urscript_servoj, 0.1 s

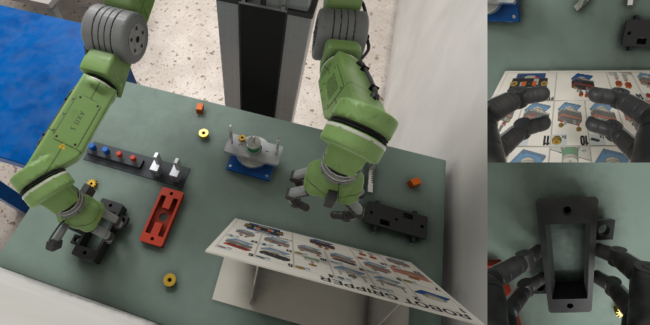R joints 1 19 37 29 148 102 -122, 596 -206 832, 0 0 -100, -1 -100 0, 53, tips 19 -34 146, 18 35 146, -18 35 146, -18 -34 146. L joints 10 -24 76 64 114 155 15, 454 264 990, 0 0 -100, -1 100 0, 38, tips 18 27 130, 18 -27 131, -18 -27 131, -18 27 130. Torso joints 786. Base. Camera 731 198 1603, -46 -15 -88, -30 95 -1
servoj([0.0148, 0.3243, 0.6506, 0.5052, 2.5860, 1.7793, -2.1297]) # right
rq_move(148) # right
set_thumb([0.019, -0.034, 0.146]) # right
set_index([0.018, 0.035, 0.146]) # right
set_middle([-0.018, 0.035, 0.146]) # right
set_ring([-0.018, -0.034, 0.146]) # right
servoj([0.1730, -0.4150, 1.3209, 1.1118, 1.9813, 2.7079, 0.2547]) # left
rq_move(178) # left
set_thumb([0.018, 0.027, 0.130]) # left
set_index([0.018, -0.027, 0.131]) # left
set_middle([-0.018, -0.027, 0.131]) # left
set_ring([-0.018, 0.027, 0.130]) # left
set_torso([0.786])
set_base([0.000, 0.000, 0.0000])

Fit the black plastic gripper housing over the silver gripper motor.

rq_move(180) # right
set_thumb([0.019, -0.013, 0.141]) # right
set_index([0.018, 0.006, 0.138]) # right
set_middle([-0.018, 0.005, 0.138]) # right
set_ring([-0.018, -0.006, 0.138]) # right
servoj([0.1729, -0.4141, 1.3204, 1.1112, 1.9814, 2.7078, 0.2548]) # left
rq_move(175) # left
set_thumb([0.018, 0.029, 0.133]) # left
set_index([0.018, -0.030, 0.134]) # left
set_middle([-0.018, -0.030, 0.134]) # left
set_ring([-0.018, 0.030, 0.133]) # left
